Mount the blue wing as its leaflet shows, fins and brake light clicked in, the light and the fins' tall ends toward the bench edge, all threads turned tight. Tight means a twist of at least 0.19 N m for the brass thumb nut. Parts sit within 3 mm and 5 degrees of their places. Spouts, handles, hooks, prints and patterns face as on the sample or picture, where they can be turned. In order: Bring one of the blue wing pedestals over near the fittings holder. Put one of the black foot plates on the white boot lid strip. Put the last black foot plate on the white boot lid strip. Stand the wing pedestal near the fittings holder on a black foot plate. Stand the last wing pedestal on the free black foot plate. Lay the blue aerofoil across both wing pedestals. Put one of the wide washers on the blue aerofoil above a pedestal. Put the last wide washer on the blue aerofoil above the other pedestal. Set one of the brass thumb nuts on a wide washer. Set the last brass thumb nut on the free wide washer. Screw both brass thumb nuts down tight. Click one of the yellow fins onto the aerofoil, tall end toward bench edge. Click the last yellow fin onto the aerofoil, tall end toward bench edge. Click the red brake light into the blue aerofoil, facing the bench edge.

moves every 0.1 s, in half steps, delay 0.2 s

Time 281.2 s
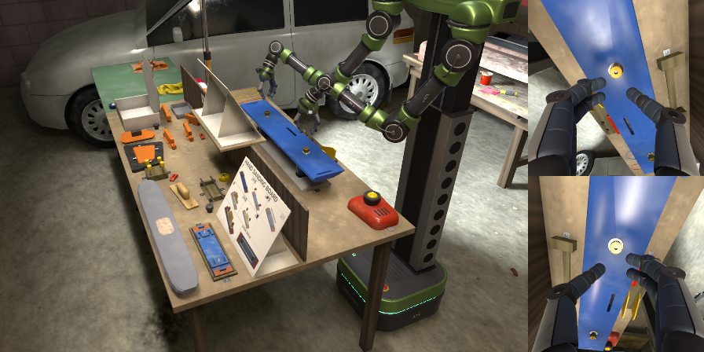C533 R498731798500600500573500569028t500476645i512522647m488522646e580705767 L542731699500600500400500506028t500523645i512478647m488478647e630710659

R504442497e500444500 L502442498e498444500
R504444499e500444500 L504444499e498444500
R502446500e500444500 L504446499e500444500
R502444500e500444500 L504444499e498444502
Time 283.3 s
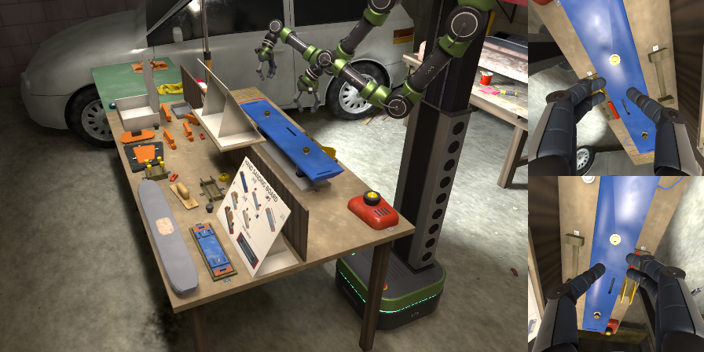C533 R497707801500600500573500569028t500476645i512522647m488522646e579680769 L541707701500600501400500506028t500523645i512478647m488478647e629684662

B502461499
B502456499
B502452500
B503449500
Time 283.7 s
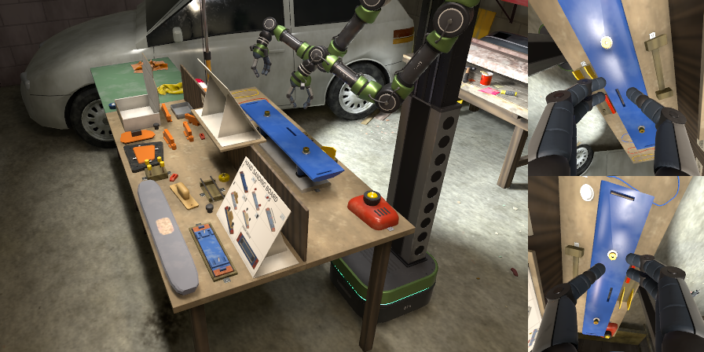C533 R491707813500600500573500568028t500476645i512522647m488522646e573680781 L535707713500600500400500506028t500523645i512478647m488478647e623684674

B503446500
B503443499
B502442499
B503442499
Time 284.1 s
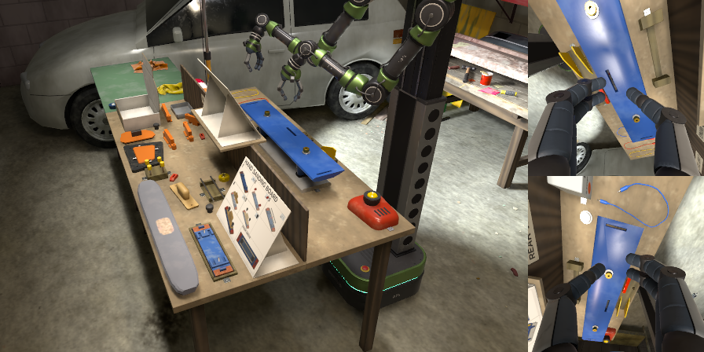C533 R480707835500600500573500568028t500476645i512522647m488522646e563680800 L523707735500600500400500506028t500523645i512478647m488478647e613684693

B503442500
B503442500
B503444500
B503447499
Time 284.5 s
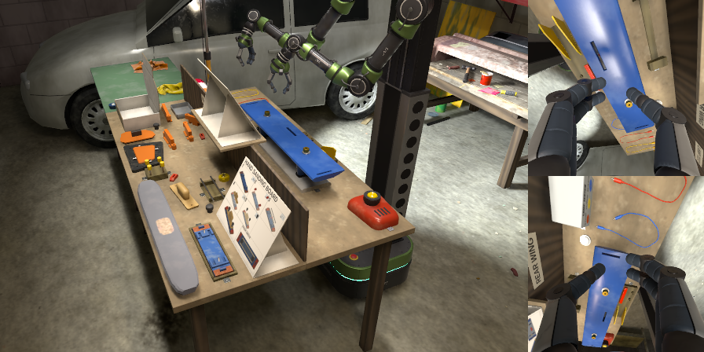C533 R469707858500600500573500568028t500476645i512522647m488522646e552680823 L512707758500600500400500506028t500523645i512478647m488478647e602684715

B502451499
B502455500
B502460500
B502466500
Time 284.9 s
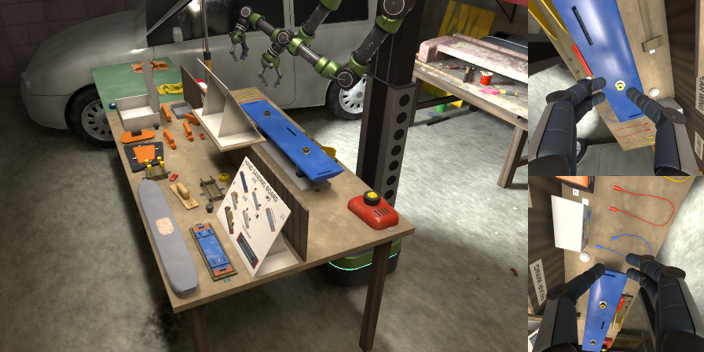C533 R459708878501600500573500568028t500476645i512522647m488522646e542680843 L502707778500600500400500506028t500523645i512478647m488478647e591684736

B502472500
B501477500
B501483499
B500491500
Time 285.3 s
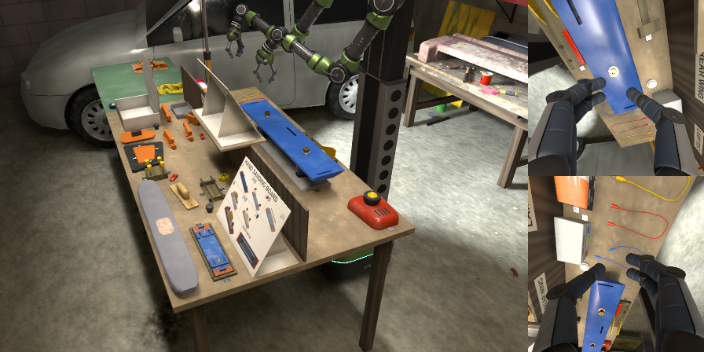C533 R453708890501600500573500568028t500476645i512522647m488522646e535680856 L496707791500600500400500506028t500523645i512478647m488478647e585684749

hold
hold
hold
hold
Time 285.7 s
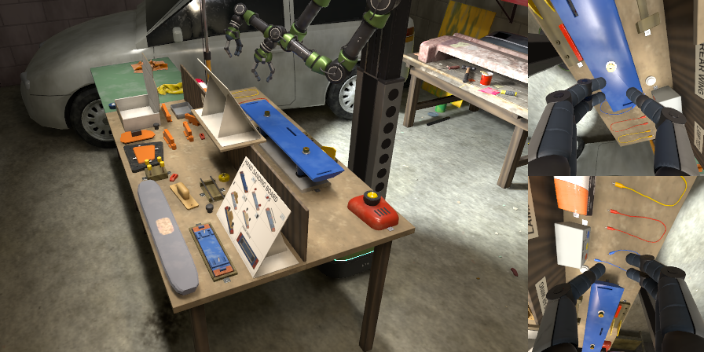C533 R451708893501600499573500568028t500476645i512522647m488522646e533680861 L494707794500600500400500506028t500523645i512478647m488478647e583684753

hold
hold
hold
hold
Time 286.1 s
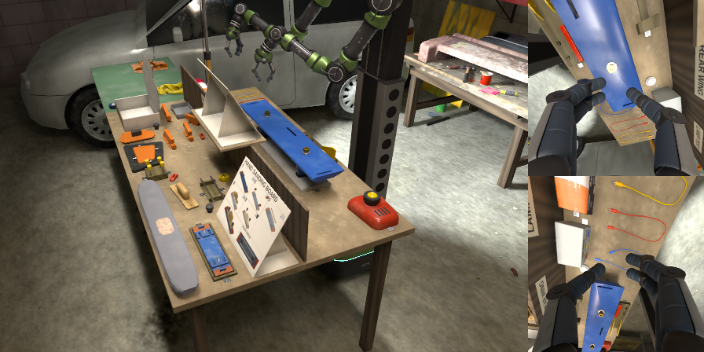C533 R451707893500600500573500568028t500476645i512522647m488522646e533680861 L494707793500600500400500506028t500523645i512478647m488478647e582684753

hold
R514490475503490506500t500503500i500497500m500498500 L519502480500492500500
R522486452506478511500t500504499i500496499 L532508462500484500500
R534478417511462518500t500512496i500490497m500491498 L552518438500474500500
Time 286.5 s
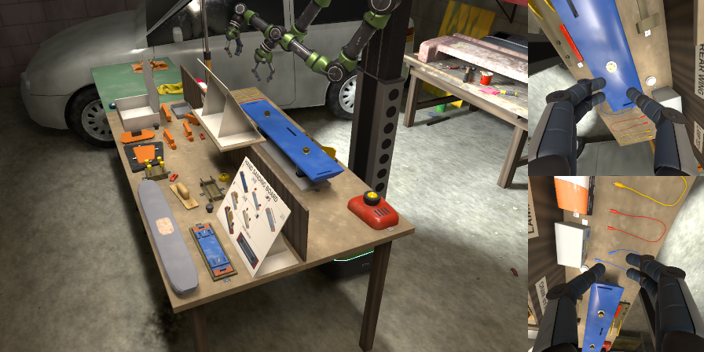C533 R451707893500600500573500568028t500476645i512522647m488522646e533680861 L494707794500600500400500506028t500523645i512478647m488478647e582684753

R546472391514450524500t500503499i500497499m500498500 L569524417500466500500
R553468371517442528500t500509497i500493498m500493498 L583528404500460500500
R558466364518438531500t500495502i500504501m500503501 L587530396500456500500
R559466362520438531500 L589530393500456500500
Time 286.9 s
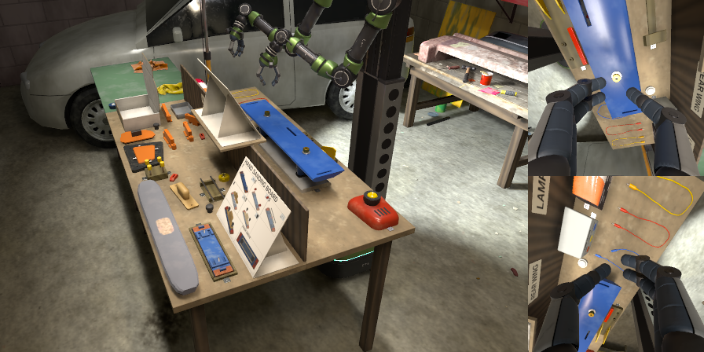C533 R456704880490599505557502582015t500484643i512516645m488517646e539684855 L502710784500600500400500492028t500523645i512478647m488478647e589688749

R559466362520438533500 L589532393498456500500
R562470363520438533500 L589532395498456500500
R564472365518438533500 L589532395498454500500
R571478368518438531500 L589530395500454500500
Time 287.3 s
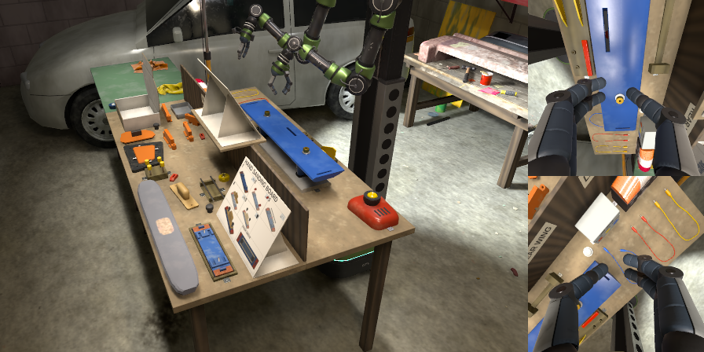C533 R464699858470595509526499596021t500480645i512519646m488519646e552691844 L516715767500600501405500468028t500523645i512478647m488478647e604693740

R577482369515438530500 L589530393500454498500
R581488372515438526500 L589532393500456498500
R586492375514438522500 L589532393498456498500
R589496379514440520500 L589532395498456500500
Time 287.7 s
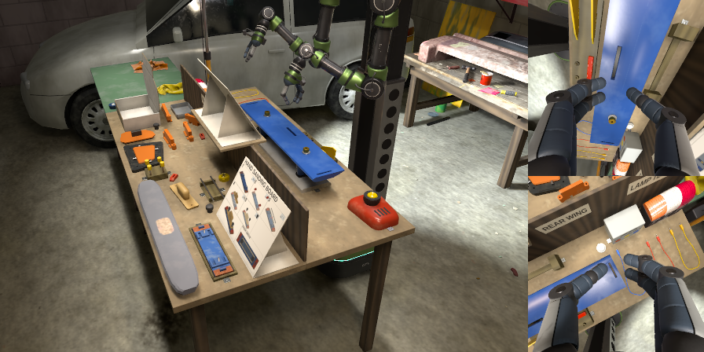C533 R474696837451587505493490599022t500480645i512519646m488519646e567694836 L530720750500600501416500445028t500523645i512478647m488478647e619694733

R591500381511440518500 L589532395498454500500
R591500383509440517500 L589532395498454500500
R591500383507438515500 L589532395498454500500
R589498383506438511500 L587530396498456500500
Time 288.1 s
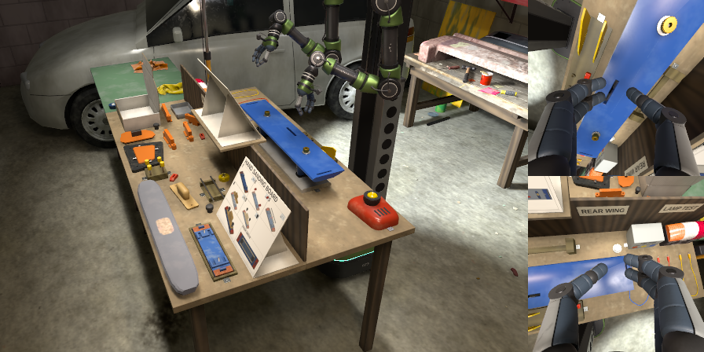C533 R488695817441581494463480591022t500480645i512519646m488519646e584694833 L544726733500600501432500426028t500523645i512478647m488478647e635693729

R589502383507438507500 L588532398500456498500
R590508385507440505500 L586530400500456498500
R588518387507440503500 L581530405500458498500
R589536393508442501500 L568524421498466500500
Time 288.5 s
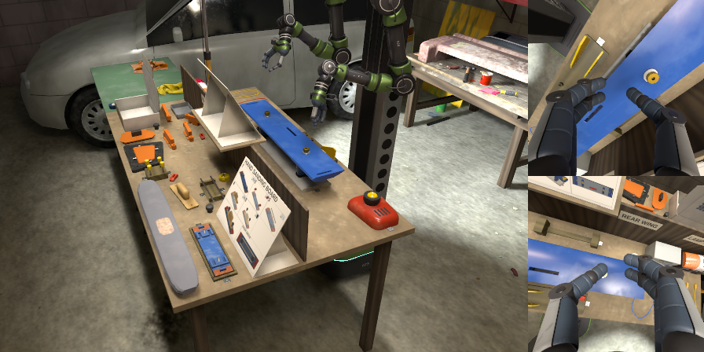C533 R502695797441578477436473572022t500479645i512519646m488519646e595692836 L558731716500600501453500412028t500523645i512478647m488478647e650690732

R586554400511444496500 L553520440498474500500
R584576410515450491500 L532512464498484500500
R580592421516454487500 L517506481
R575604430520458486500
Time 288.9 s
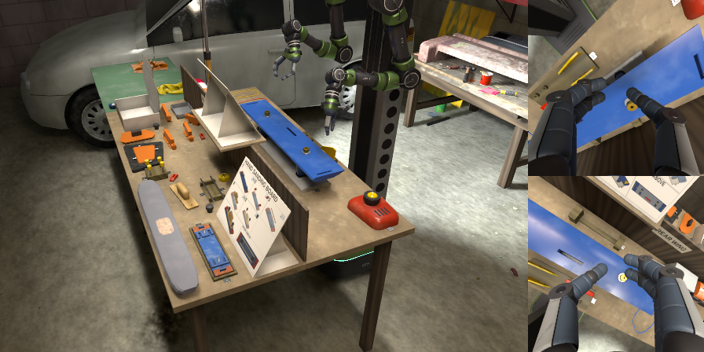C533 R516701780450579464417469547022t500479645i512519646m488519646e596692844 L568735703500600501470501405028t500523645i512478647m488478647e656687741

R574608434522460484500
R574610434524460486500
R574612436526462485500
R574612436526462487500
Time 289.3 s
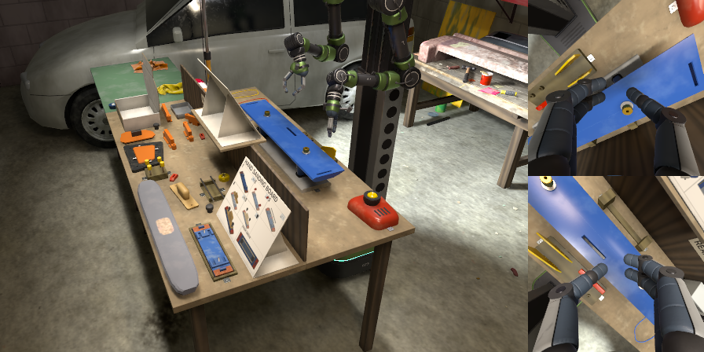C533 R529717768465586464407472523022t500479645i512519646m488519646e592692848 L569735702500600500472500404028t500523645i512478647m488478647e656687743

R572612437527462489500
R574610436527460489500
R574610436529460491500
R574610436529462491500
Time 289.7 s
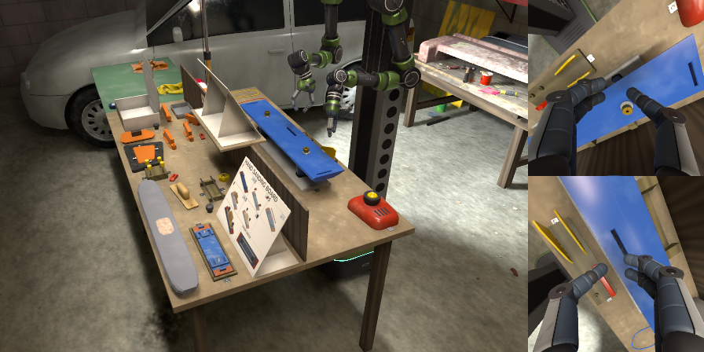C533 R540736758478593471403477499022t500479645i512519646m488519646e584693845 L569735702500600500472500404028t500523645i512478647m488478647e656687743

R574610436529462493500
R571610439527464493500
R565608444526466496500
R550594461522474496500
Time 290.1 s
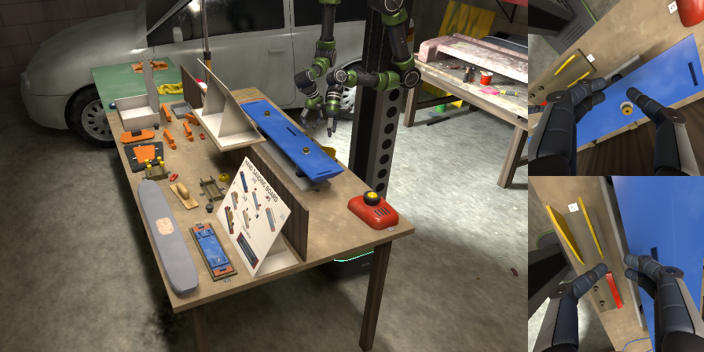C533 R552754748487598483405483475022t500479645i512519646m488519646e576694834 L569735702500600500472500404028t500523645i512478647m488478647e656687743

R530578476518484497500
R515550491511492496500
hold
hold
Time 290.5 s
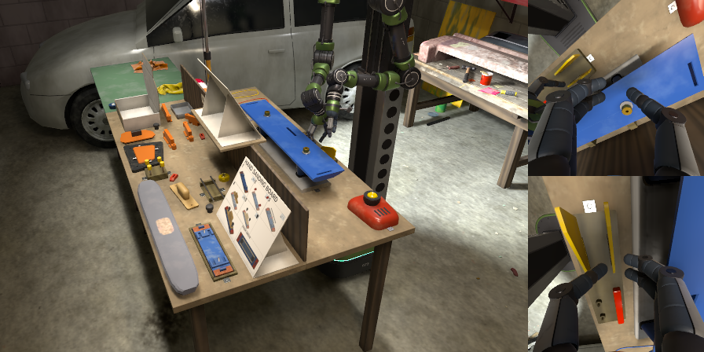C533 R560769741490599494409489461022t500479645i512519646m488519646e572693820 L569735701500600500472500404028t500523645i512478647m488478647e656687743

R500500502500500500500
hold
hold
R502500502
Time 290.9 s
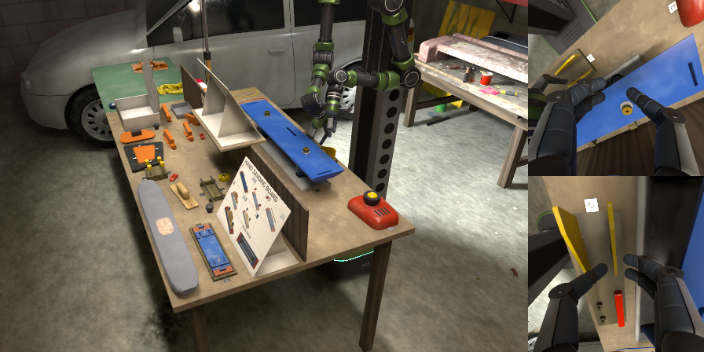C533 R560771741491600496409490460022t500479645i512519646m488519646e571693817 L569735702500600500472500404028t500523645i512478647m488478647e656687743

hold
L501500504
L499500504
R500498502
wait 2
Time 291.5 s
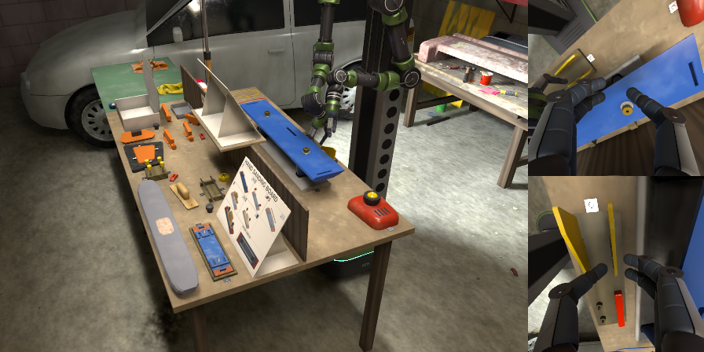C533 R560771741491600496409490460022t500479645i512519646m488519646e571693817 L569736702500600500472500404028t500523645i512478647m488478647e656687743

hold
R499512504
R497524507502502500500
R497534507
R497536505
R499536504
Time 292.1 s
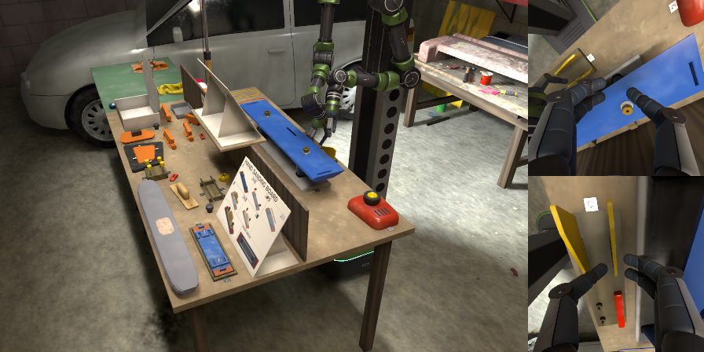C533 R560772742491600496409490460022t500479645i512519646m488519646e571693817 L569736702500600500472500404028t500523645i512478647m488478647e656687743

R501536504
R500536502
R500532502
R500522502
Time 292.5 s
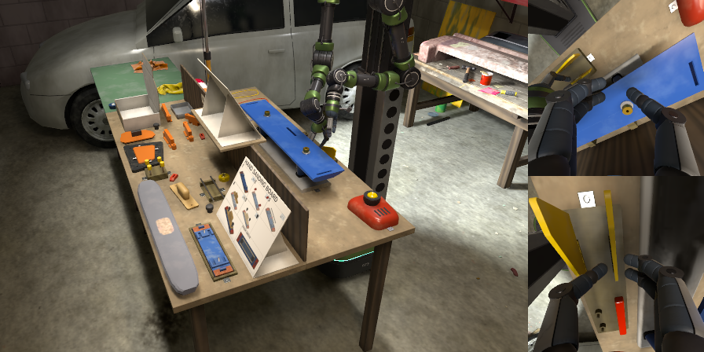C533 R560778742492600497409491460022t500479645i512519646m488519646e570693815 L569736702500600500472500404028t500523645i512478647m488478647e656687743

hold
R502504502
hold
hold
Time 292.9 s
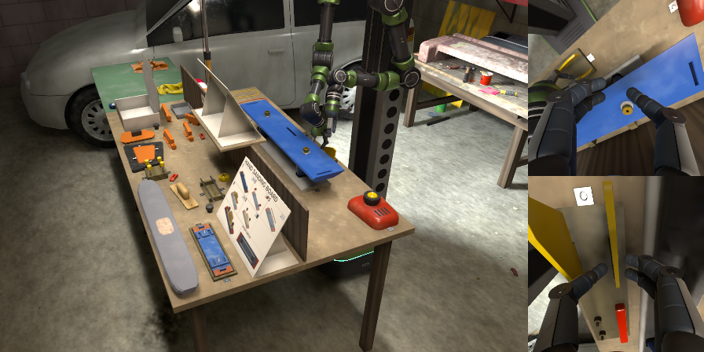C533 R559783742492600497409491460022t500479645i512519646m488519646e570692813 L569736702500600500472500404028t500523645i512478647m488478647e656687743

hold
R500500502
Rt500503500i500497500m500496500
Rt500504500i500496500
Rm500495500
Rt500504500i500496500m500495500
Rt500504500i500496500m500495500
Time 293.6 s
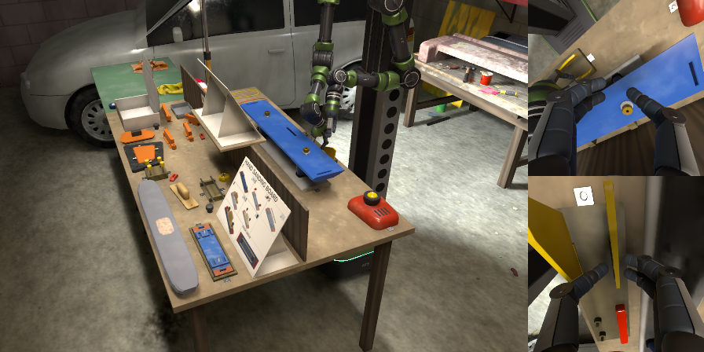C533 R560783742492600497409491460018t500481645i512517646m488517646e570692813 L569736702500600500472500404028t500523645i512478647m488478647e656687743

Rt500504500m500495500
Rt500504500i500496500m500495500
Rt500504500i500496500m500495500
Rt500504500i500496500m500495500
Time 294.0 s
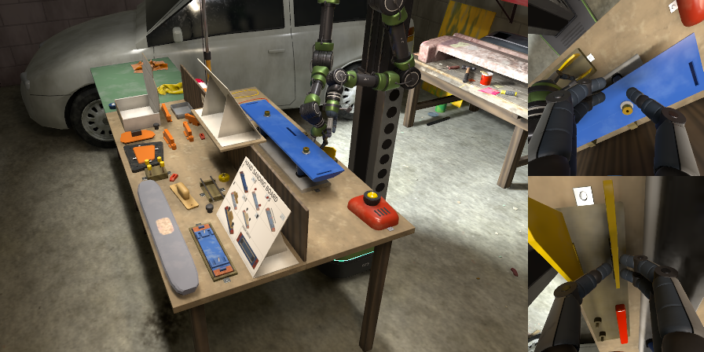C533 R560783742492600497409491460009t500486645i512513646m488512647e570692813 L569736702500600500472500404028t500523645i512478647m488478647e656687743

Rt500499500i500496500m500499500
Rt500499500i500496500m500500499
Rt500506498i500497499m500494498
Rt500519491i500489495m500485494
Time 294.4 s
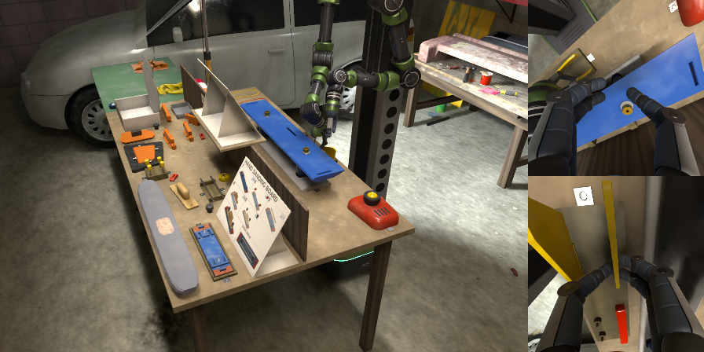C533 R560783742492600497409491460003t500489646i512509646m488509647e570692813 L569736702500600500472500404028t500523645i512478647m488478647e656687743

Rt500529482i500481489m500477488
R500496502t500531480i500477487m500474486
R500484502t500529481m500474485
R502470502t500528482
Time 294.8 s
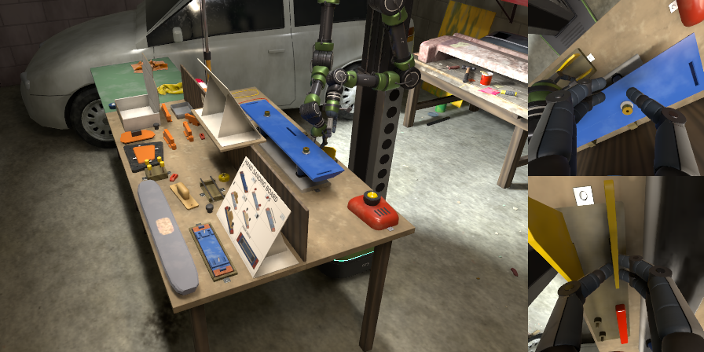C533 R560783742492600497409491460000t500491644i512508646m488508647e570692813 L569736702500600500472500404028t500523645i512478647m488478647e656687743

R502458502
R502452500
R500462502
R500478502
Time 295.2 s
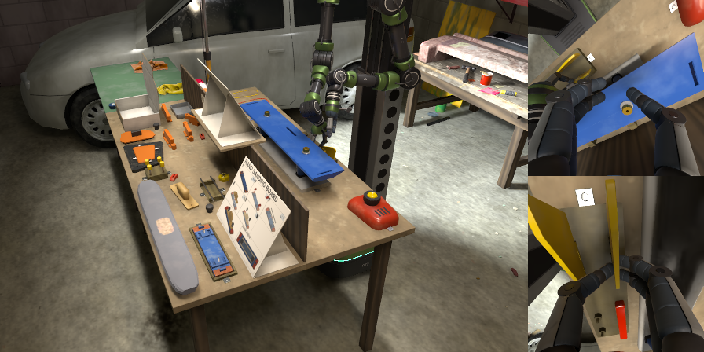C533 R560780742491600496409491460000t500491644i512508646m488507646e570692815 L569736702500600500472500404028t500523645i512478647m488478647e656687743

R500490502
hold
hold
hold
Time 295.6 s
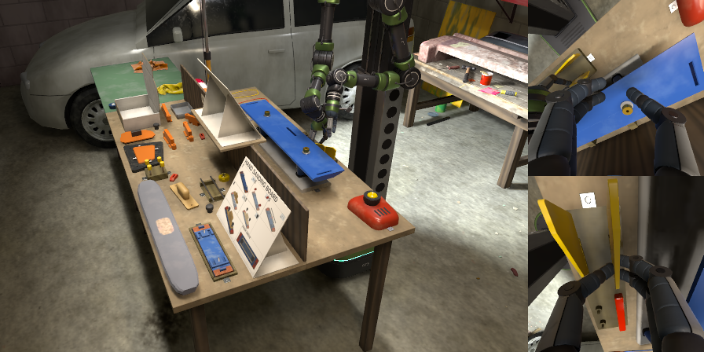C533 R560775742491600497409491460000t500491644i512508646m488507646e571693816 L569736702500600500472500404028t500523645i512478647m488478647e656687743

hold
hold
R501500504
hold
Rt500527483i500477487
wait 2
R500484502490500502500 Lt500498500i500502500m500502500
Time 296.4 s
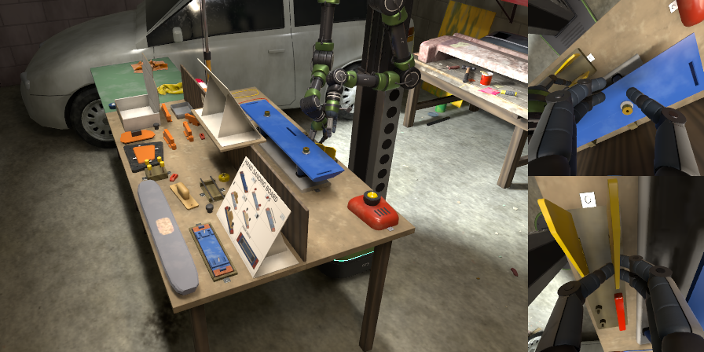C533 R559775742492600497409491460000t500491644i512508646m488507646e571693816 L569736702500600500472500404028t500523645i512478647m488478647e656687743

R501468504482500503500 Lt500489496i500509497m500509497
R501440506470500505500 Lt500498499i500503499m500502499
R501416508465500506500 L503500506t500488496i500510497m500510497
R499388508463498508500 L503508518500508500500t500505502i500497501m500497501
R496370513465496508500 L505518532500516500500t500496500i500504500m500504500
